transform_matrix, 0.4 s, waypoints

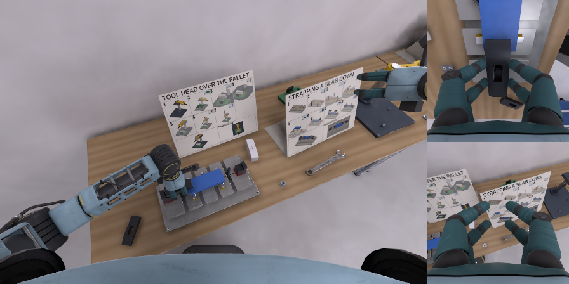R 498 -390 1268, 76 7 -64, 9 -100 0, 24, tips 19 -20 131, 19 20 131, -19 20 131, -19 -20 131. L 360 131 908, 1 0 -100, -93 -36 -1, 29, tips 19 23 130, 19 -23 131, -19 -22 131, -19 23 131. Base. Head 0 57. Camera 123 -1 1587, 54 0 -84, 0 -100 0
right matrix: 0.641 0.088 0.762 0.498 0.055 -0.996 0.069 -0.390 0.765 -0.002 -0.644 1.268; gripper: 0.024; thumb: 0.019 -0.020 0.131; index: 0.019 0.020 0.131; middle: -0.019 0.020 0.131; ring: -0.019 -0.020 0.131
left matrix: 0.358 -0.934 0.006 0.360 -0.934 -0.358 0.004 0.131 -0.002 -0.007 -1.000 0.908; gripper: 0.029; thumb: 0.019 0.023 0.130; index: 0.019 -0.023 0.131; middle: -0.019 -0.022 0.131; ring: -0.019 0.023 0.131
base: 0.000 0.000 0.000
head: -0.001 0.999

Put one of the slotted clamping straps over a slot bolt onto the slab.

right matrix: 0.640 0.088 0.763 0.498 0.056 -0.996 0.068 -0.390 0.766 -0.001 -0.643 1.269; ring: -0.019 -0.021 0.131
left matrix: 0.357 -0.934 0.008 0.360 -0.934 -0.357 0.003 0.131 0.000 -0.009 -1.000 0.895; gripper: 0.014; thumb: 0.019 -0.001 0.120; index: 0.019 0.014 0.111; middle: -0.019 0.015 0.110; ring: -0.019 -0.014 0.110
